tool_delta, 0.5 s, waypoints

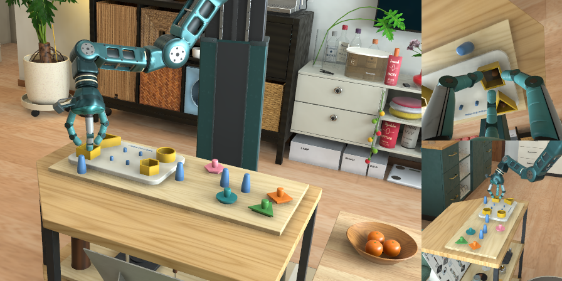R -303 578 1356, 0 100 0, -30 0 95, 40, tips 0 -27 152, 26 15 153, -25 14 152. Base. Camera 647, 3 38 93, 100 -7 0

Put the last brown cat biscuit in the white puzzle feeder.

R501500491500500500518t500485500i508505500m491506500 B500500500
